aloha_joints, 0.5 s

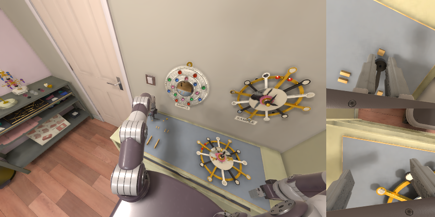R joints 41 18 29 115 1 17 -62, 292 -388 916, 0 0 -100, -34 94 0, 94. L joints 21 59 21 51 0 47 -99, 559 384 853, 3 2 -100, 98 21 4, 19. Torso joints 731. Base. Camera 17 35 1609, 64 29 -71, 41 -91 0
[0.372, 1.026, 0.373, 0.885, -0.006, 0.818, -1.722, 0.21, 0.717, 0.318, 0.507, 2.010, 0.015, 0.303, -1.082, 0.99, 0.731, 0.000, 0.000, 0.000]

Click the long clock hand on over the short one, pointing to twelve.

[0.110, 0.740, 0.537, 1.177, -0.017, 0.679, -0.725, 0.00, 0.717, 0.318, 0.507, 2.010, 0.016, 0.304, -1.083, 0.99, 0.731, 0.000, 0.000, 0.000]
